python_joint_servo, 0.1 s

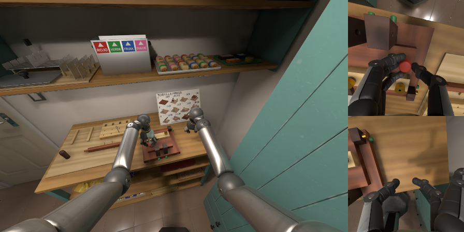R joints 34 -2 -13 75 -9 -91 103, 700 -132 173, 30 -4 -95, 14 -99 8, 27, tips 0 -23 145, 23 101 130, 0 22 147, -23 101 131. L joints 36 -4 7 59 -47 -99 -27, 640 178 102, -2 -1 -100, -34 94 -1, 26, tips 0 20 145, 23 -9 144, 0 -24 148, -23 -10 144. Torso joints 936. Base. Head 0 41. Camera 141 1 810, 75 0 -66, 0 -100 0
right.servo_j([0.588, -0.032, -0.235, 1.302, -0.150, -1.594, 1.798])
right.gripper.move(0.027)
right.move_thumb(0.000, -0.023, 0.145)
right.move_index(0.023, 0.101, 0.130)
right.move_middle(0.000, 0.022, 0.147)
right.move_ring(-0.023, 0.101, 0.131)
left.servo_j([0.636, -0.066, 0.122, 1.035, -0.817, -1.727, -0.474])
left.gripper.move(0.026)
left.move_thumb(0.000, 0.020, 0.145)
left.move_index(0.023, -0.009, 0.144)
left.move_middle(0.000, -0.024, 0.148)
left.move_ring(-0.023, -0.010, 0.144)
torso.move(0.936)
base.move(0.000, 0.000, 0.000)
head.move(-0.001, 0.717)

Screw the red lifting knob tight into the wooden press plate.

right.move_thumb(0.000, -0.024, 0.145)
right.move_index(0.023, 0.103, 0.129)
right.move_ring(-0.023, 0.103, 0.128)
left.servo_j([0.628, -0.075, 0.122, 1.060, -0.766, -1.740, -0.408])
left.gripper.move(0.027)
left.move_thumb(0.000, 0.020, 0.144)
left.move_index(0.023, -0.011, 0.144)
left.move_middle(0.000, -0.026, 0.148)
left.move_ring(-0.023, -0.011, 0.144)
